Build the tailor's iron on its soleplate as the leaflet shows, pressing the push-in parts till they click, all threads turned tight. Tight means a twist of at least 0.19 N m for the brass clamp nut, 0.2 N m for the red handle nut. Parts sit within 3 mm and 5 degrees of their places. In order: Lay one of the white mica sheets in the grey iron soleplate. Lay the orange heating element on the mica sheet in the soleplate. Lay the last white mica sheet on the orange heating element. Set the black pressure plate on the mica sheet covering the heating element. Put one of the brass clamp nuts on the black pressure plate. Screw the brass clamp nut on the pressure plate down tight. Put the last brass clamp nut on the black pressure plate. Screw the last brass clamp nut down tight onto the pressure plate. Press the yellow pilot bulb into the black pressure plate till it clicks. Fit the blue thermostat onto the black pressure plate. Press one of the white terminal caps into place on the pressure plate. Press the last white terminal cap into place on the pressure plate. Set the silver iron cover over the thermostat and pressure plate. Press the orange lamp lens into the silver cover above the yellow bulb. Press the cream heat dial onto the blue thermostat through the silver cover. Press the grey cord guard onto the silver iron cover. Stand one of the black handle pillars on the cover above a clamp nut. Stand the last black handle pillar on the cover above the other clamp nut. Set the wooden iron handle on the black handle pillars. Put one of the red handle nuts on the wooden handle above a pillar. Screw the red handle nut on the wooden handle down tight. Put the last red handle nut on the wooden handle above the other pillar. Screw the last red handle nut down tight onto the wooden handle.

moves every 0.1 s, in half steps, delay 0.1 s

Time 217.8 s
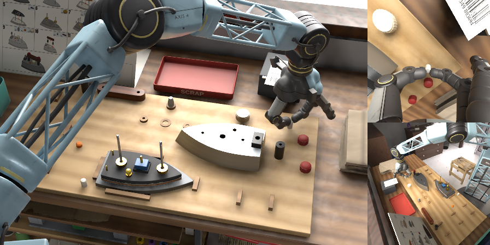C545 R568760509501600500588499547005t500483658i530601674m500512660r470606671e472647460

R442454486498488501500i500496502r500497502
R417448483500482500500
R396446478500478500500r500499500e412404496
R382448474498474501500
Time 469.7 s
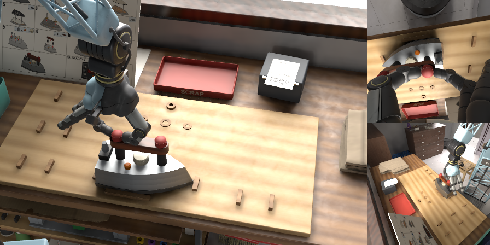C545 R460735474498600502409498541024t500472658i530625657m500519660r470623658e434572412

Rt500519490i500491507m500472482r500493506
Rt500520490i500492507m500471481r500494504
Ri500492506r500496503
Ri500492505m500470481
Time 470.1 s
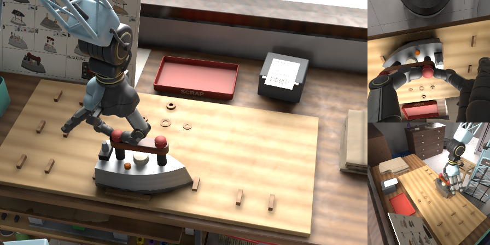C545 R460736474498600502409498541020t500475657i530616665m500519659r470612667e434572412

Ri500492505r500494503
Ri500493504r500498502
R499498498500502500500i500492505r500498501
R500498500500510500500i500492504r500495503
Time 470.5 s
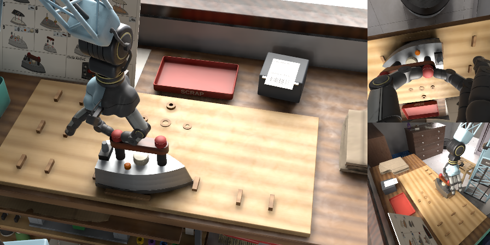C545 R460736474498600502409497541020t500475657i530607670m500519659r470606671e434572412

R500500500498520501500
R498500501499536498500
R500498500499550498500t500516492i500495502m500475485r500496502
R500498500499560498500t500513494i500494503m500479488
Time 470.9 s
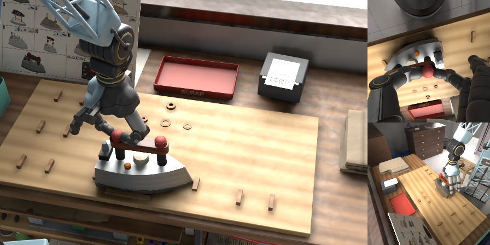C545 R460736474498600502416497553020t500476657i530599674m500519659r470602673e433572412

R500500500500566500500t500510496i500493503m500484492r500497501
R500500500500570500500t500511495i500497501m500483491r500498501
R500500500500572500500t500512494m500481489r500498501
R501500502499572498500t500513493i500502499m500480488r500498501
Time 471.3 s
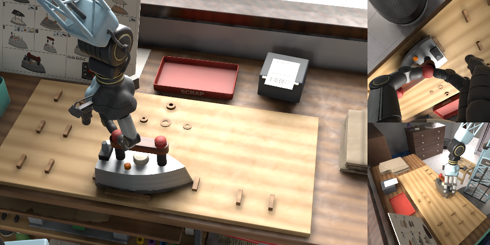C545 R460736474499600503447497585020t500475658i530592677m500518660r470598675e429572414

R501500502499570498500t500515492m500477486
R500500500500566500500t500517491m500474484r500499500
R500500500500558500500t500519490m500472482
R502500499500544500500m500471480r500499500
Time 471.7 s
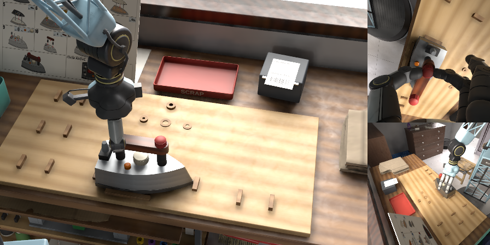C545 R460736474500600503492497600019t500476657i530594677m500518659r470597676e424573416

R500500500500530500500r500498500
R500500500500516500500
hold
hold
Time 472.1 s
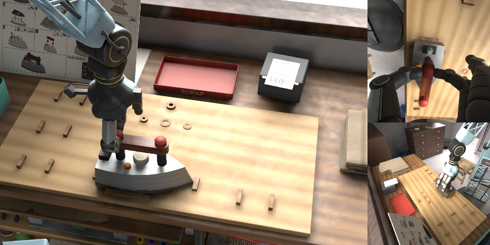C545 R460736474500600503514497599019t500476657i530594676m500518659r470594676e421573417

R500498500499510498500
R500498500499518498500
R500500500500528500500
R502500499500536500500e480504510
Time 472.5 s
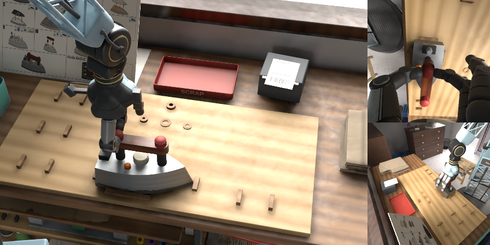C545 R460736474501600503518497598019t500476657i530594676m500518659r470594676e420573417

R502500499500542500500
R501500502500542500500
R502500499500534500500
R502500499500526500500
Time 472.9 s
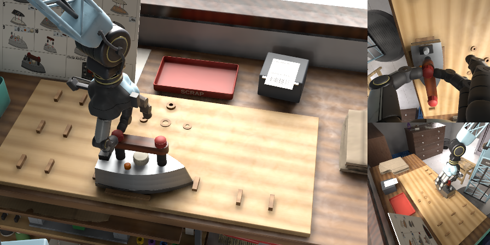C545 R460736474501600503542497591020t500476657i530594676m500518659r470594676e417573419

hold
hold
hold
Rt500510495m500483491
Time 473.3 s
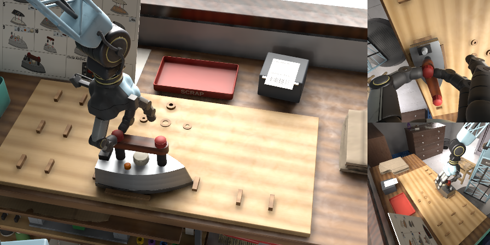C545 R461736474501600503550497586020t500476658i530594676m500519659r470594676e416574419

Rt500501500m500499500
Rt500499500m500500501
R500500500t500499500m500501500
Rt500499500
Ri500502499m500501499r500502499
Rt500495500i500504498m500505500r500504498
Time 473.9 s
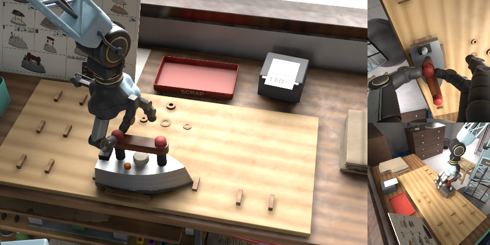C545 R461736474501600503552497586024t500473658i530594676m500521660r470594676e416574419

Rt500494500i500515492m500507500r500516491
Ri500517491r500520489
Rt500499500i500516490m500503500r500517490
Rt500502500i500515490r500515490
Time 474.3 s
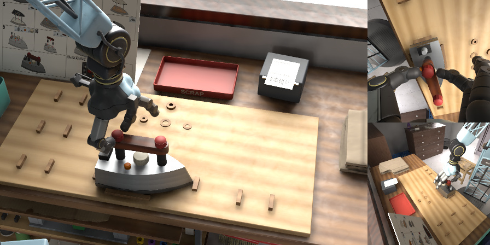C545 R461736474501600503552497585035t500469658i530608669m500527660r470611667e416574419

Ri500513490m500499500r500510492
Rr500508494
Ri500506495r500504496
hold
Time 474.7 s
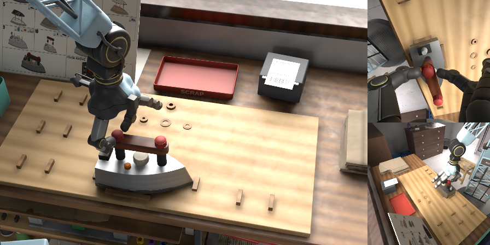C545 R461736474501600503552497585033t500471658i530622659m500527660r470624658e416574419

hold
R500494500r500505496
R500484500r500505496
R500468500
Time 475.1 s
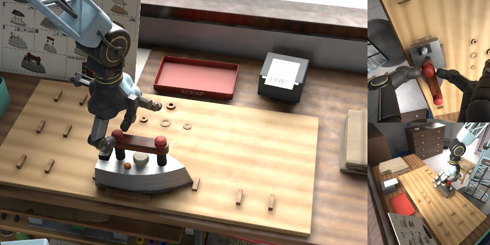C545 R461735474501600503552497585032t500471658i530625657m500526660r470621660e416574419

R500454500
R500436500
R500420500497500500500
R500420500496500501500
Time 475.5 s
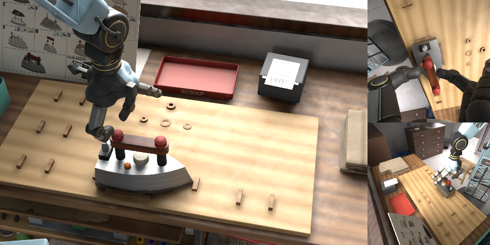C545 R461725474501600503552497585032t500471658i530625657m500526660r470625657e414570412

R500436500
R503460500497500502500
hold
R500496500
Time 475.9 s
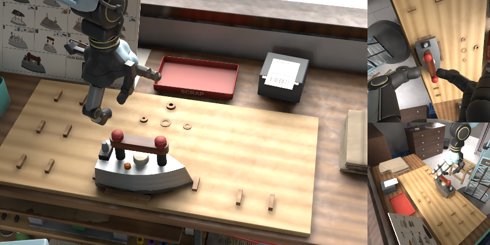C545 R461713474500600501552499586032t500471658i530625657m500526660r470625657e412566403

hold
hold
hold
hold
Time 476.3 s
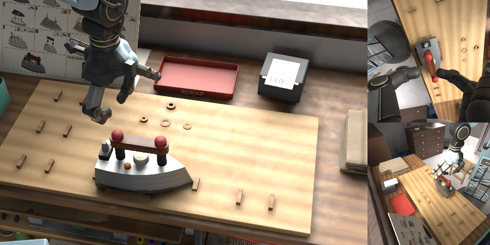C545 R461713474500600501552499586032t500471658i530625657m500526660r470625657e413566403

hold
hold
hold
hold
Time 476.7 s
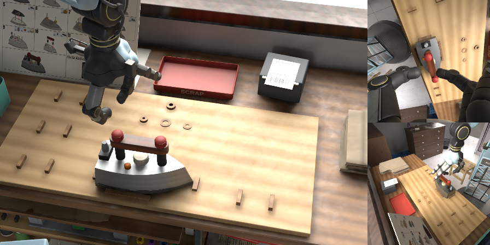C545 R461713474500600501552499586032t500471658i530625657m500526660r470625657e413566403

hold
hold
hold
hold
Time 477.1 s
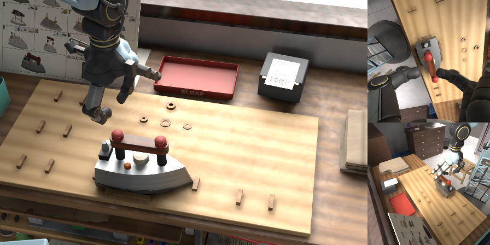C545 R461713474500600501552499586032t500471658i530625657m500526660r470625657e413566403

done
